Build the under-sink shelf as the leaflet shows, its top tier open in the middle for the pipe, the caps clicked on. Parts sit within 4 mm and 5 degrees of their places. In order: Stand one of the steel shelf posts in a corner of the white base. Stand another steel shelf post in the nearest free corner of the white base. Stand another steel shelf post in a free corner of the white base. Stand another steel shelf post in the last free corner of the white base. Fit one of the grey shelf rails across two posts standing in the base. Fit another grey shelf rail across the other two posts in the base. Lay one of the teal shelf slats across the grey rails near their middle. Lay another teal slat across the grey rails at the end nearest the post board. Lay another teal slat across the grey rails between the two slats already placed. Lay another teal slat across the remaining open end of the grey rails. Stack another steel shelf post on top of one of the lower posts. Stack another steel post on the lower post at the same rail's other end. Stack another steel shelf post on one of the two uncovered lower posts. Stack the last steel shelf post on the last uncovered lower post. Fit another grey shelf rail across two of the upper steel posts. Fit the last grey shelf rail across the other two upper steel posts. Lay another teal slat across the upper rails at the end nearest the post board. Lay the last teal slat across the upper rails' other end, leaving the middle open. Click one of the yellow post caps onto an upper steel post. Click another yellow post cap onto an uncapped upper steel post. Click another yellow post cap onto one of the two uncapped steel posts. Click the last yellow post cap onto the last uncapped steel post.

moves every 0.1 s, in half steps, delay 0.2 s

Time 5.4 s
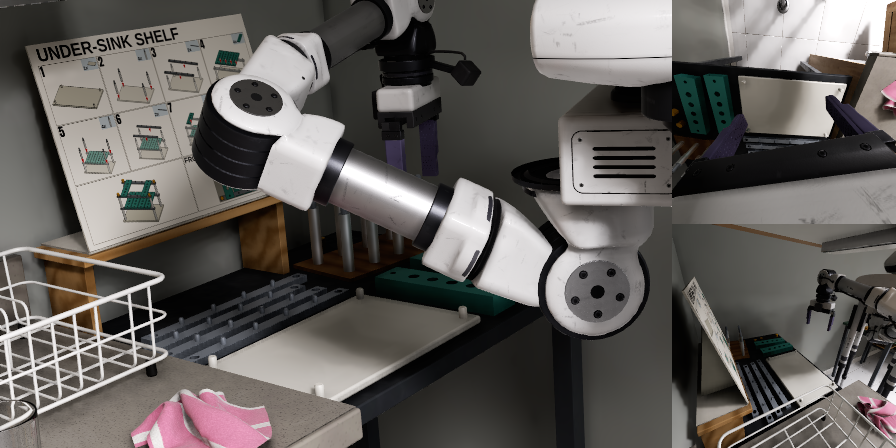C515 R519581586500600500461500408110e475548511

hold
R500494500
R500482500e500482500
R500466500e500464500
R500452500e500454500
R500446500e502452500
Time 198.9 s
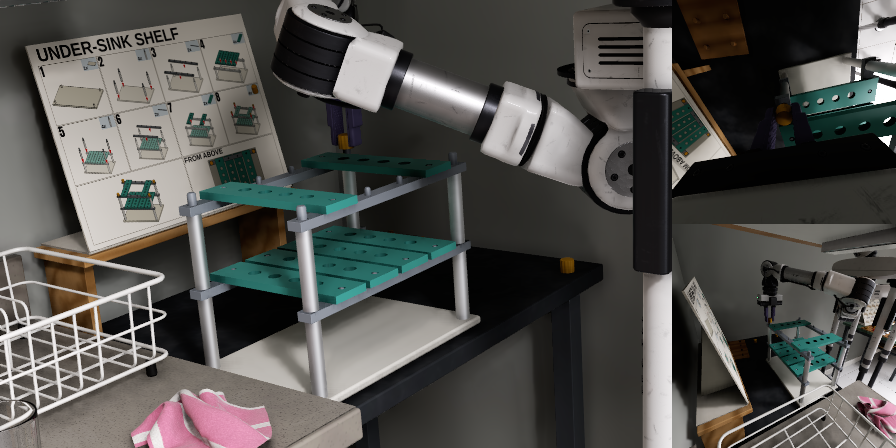C515 R498577645499600501576501435022e493534556

R502510500
R500506500
hold
hold
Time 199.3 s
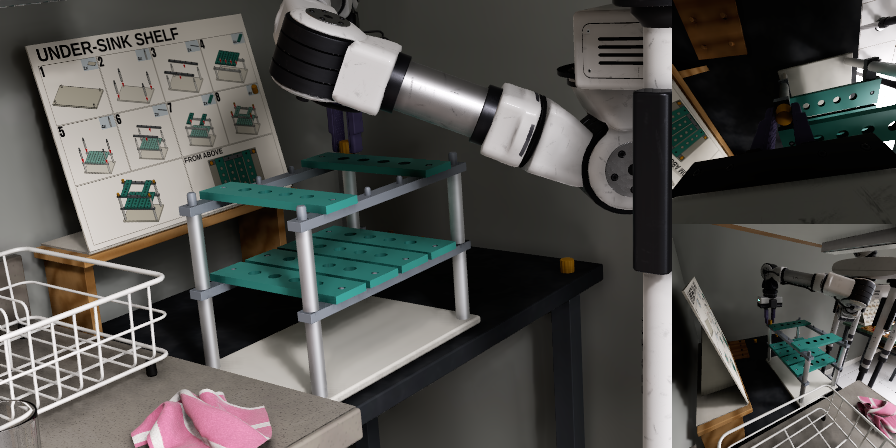C515 R498579645499600500576501435022e493535556

R500506500
R500514500
R500520500
R500524500
R498526500
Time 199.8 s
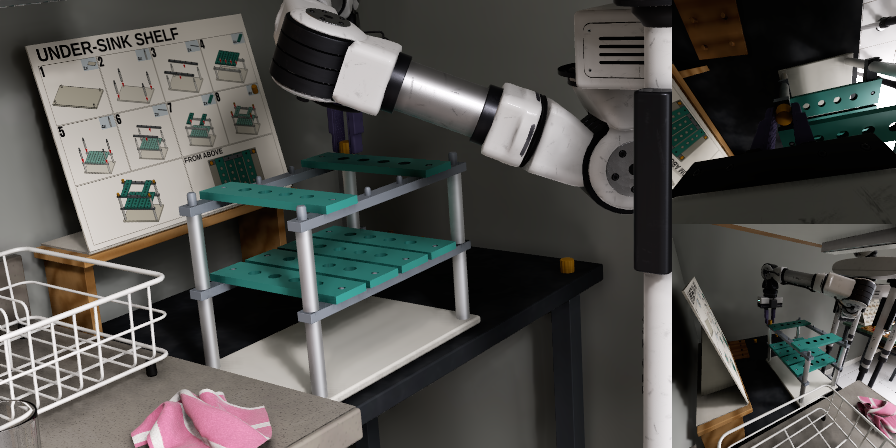C515 R498579645499600501576501435022e492535555

R498522502
R498512502
R498502502
R500498500
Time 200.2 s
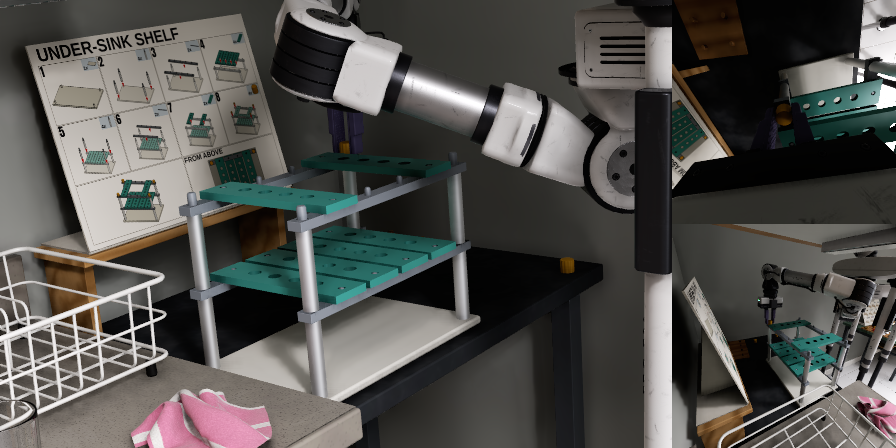C515 R498580645499600501576501435022e492535555

hold
hold
hold
R500498500500500500514
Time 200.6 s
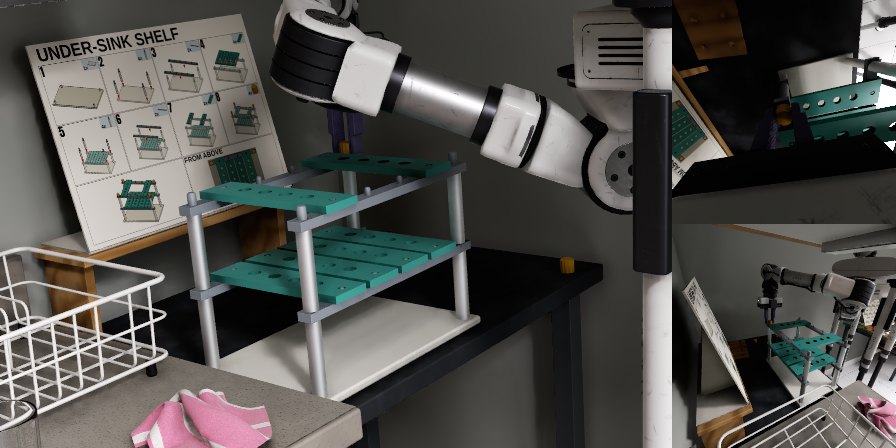C515 R498580645499600500576501435022e493535556

hold
hold
R500500500
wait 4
R500496500
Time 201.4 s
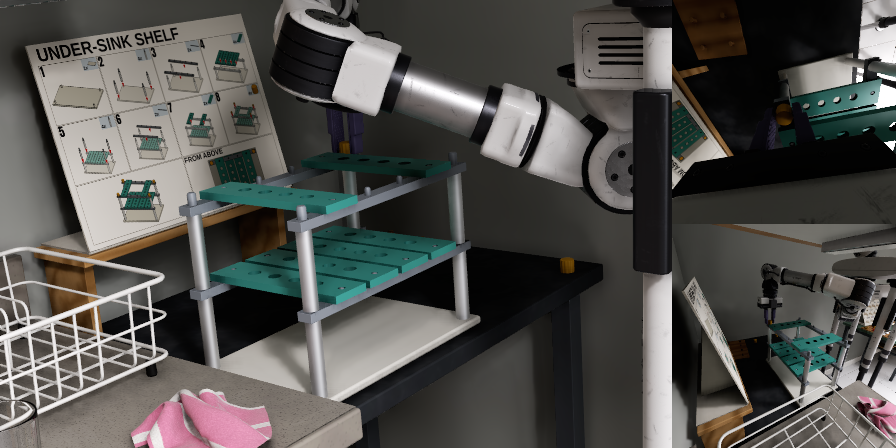C515 R498580645499600501576501435031e492535555

R498480500
R502464504
R521468524500508500500
R541486546500514500500
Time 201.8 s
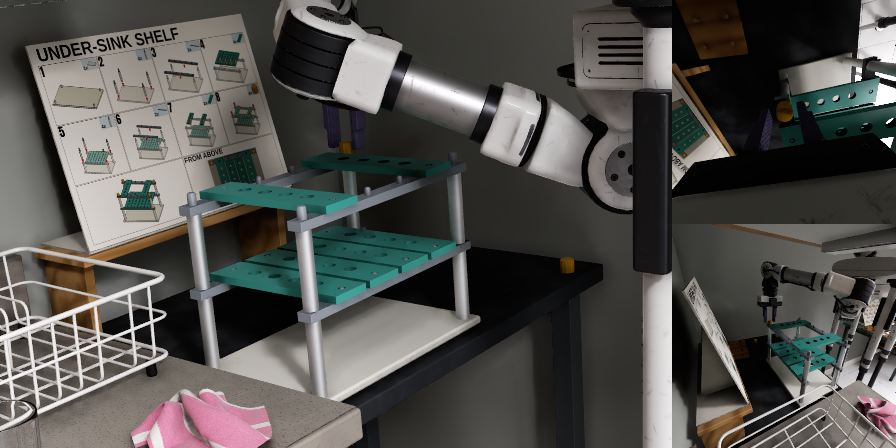C515 R498577645499600501576501435036e493534556

R553520561500518500500
R555550565500520500500
R557564564500520500500
R557566564500520500500
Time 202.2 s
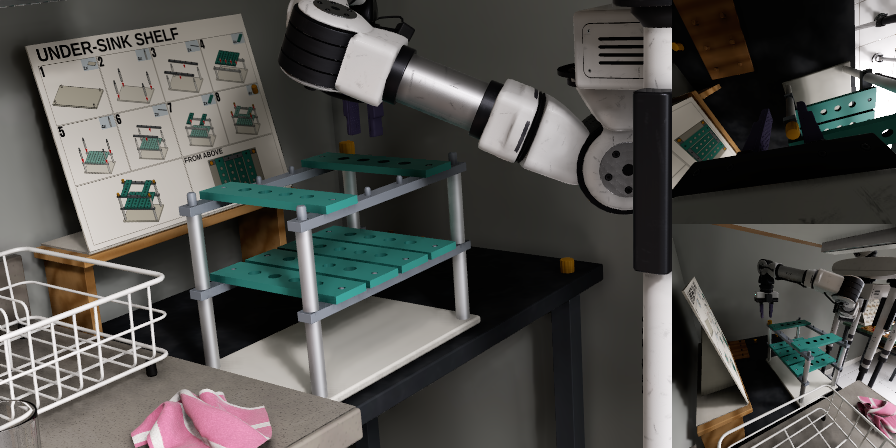C515 R507577655499600501569501428036e495533565

R559566564500520500500
R557566564500520500500
R557566564502520500500
R557566564502518500500
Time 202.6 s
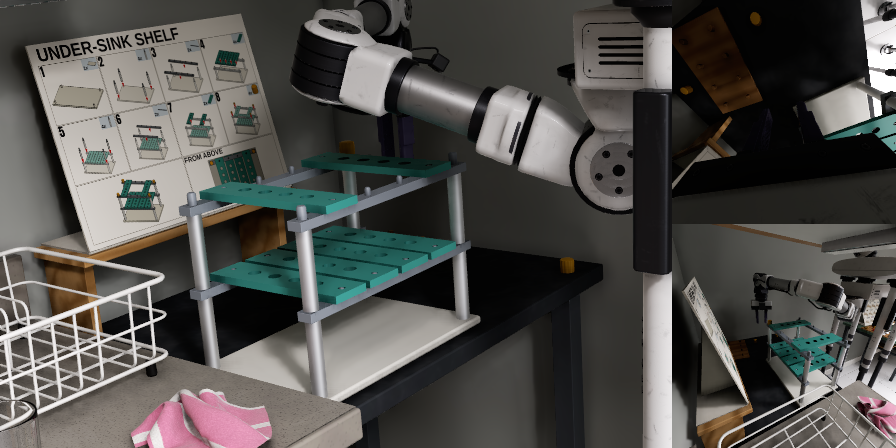C515 R519591669500600500558500418036e496540580

R559566564500518500500
R557564564500520500500
R555568563502520500500
R552568559502518500500
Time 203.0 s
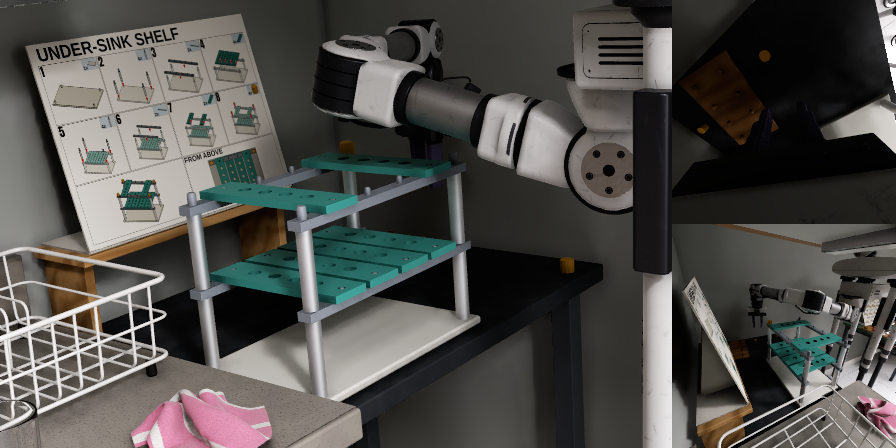C515 R531605683500600500546500411036e502548595

R541562544502514500500
R525550528500508500500
R511528513500504500500
hold
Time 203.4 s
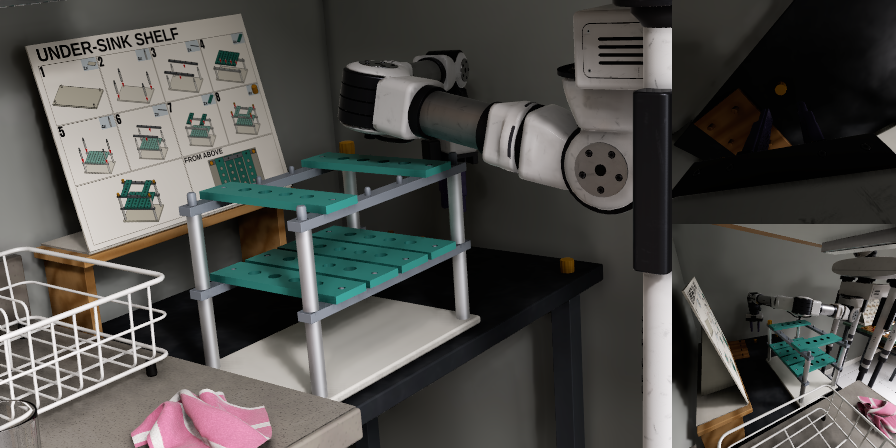C515 R541618694500600500535500406036e509556608

R500500500
hold
hold
Re508464499
Re516438498
